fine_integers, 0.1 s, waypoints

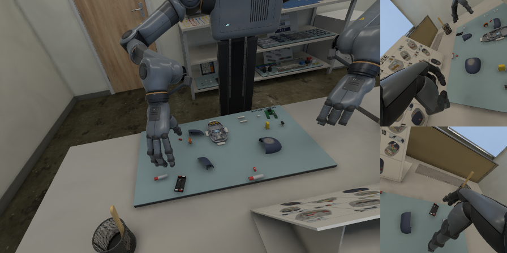R 608 -295 871, -3 16 -99, 98 -21 -7, 96, tips 17 -13 122, 29 106 123, 6 107 125, -18 107 121. L 559 159 876, 0 0 -100, -70 71 0, 4, tips 18 -32 108, 25 -61 109, 6 -43 74, -13 -40 67. Base. Camera 992 -180 1259, -77 -11 -63, -3 99 -14
60773,-29526,87110,-23312,-18736,-1148,9600,1684,-1270,12194,2906,10596,12349,560,10700,12461,-1797,10679,12108,55947,15940,87621,-11945,29047,2,386,1753,-3198,10778,2523,-6122,10944,560,-4347,7441,-1309,-4010,6661,0,0,0

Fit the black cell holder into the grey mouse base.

64950,-29044,89826,-24016,-18793,-776,9600,1682,-1266,12195,2905,10593,12350,560,10697,12462,-1797,10676,12109,55837,15851,87665,-11943,29055,-6,527,1747,-3210,10777,2567,-6124,10942,560,-4349,7453,-1321,-4064,6657,0,0,0
